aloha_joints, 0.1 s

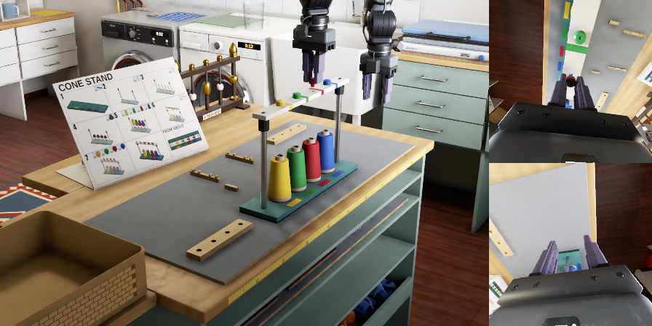R joints 62 77 -123 128 -39 -38 35, 182 -339 187, 0 0 -100, -100 0 0, 51. L joints 89 -8 -114 117 -69 -12 123, 221 -46 302, 0 0 -100, 100 0 0, 19. Torso joints 711. Base. Camera -615 1397 742, 55 -75 -37, -81 -59 -1
[1.545, -0.135, -1.993, 2.042, -1.205, -0.205, 2.143, 0.20, 1.090, 1.336, -2.145, 2.227, -0.680, -0.657, 0.605, 0.54, 0.711, 0.000, 0.000, 0.000]

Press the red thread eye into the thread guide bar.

[1.538, -0.138, -2.003, 2.032, -1.198, -0.215, 2.136, 0.00, 1.088, 1.334, -2.146, 2.225, -0.676, -0.656, 0.603, 0.54, 0.712, 0.000, 0.000, 0.000]
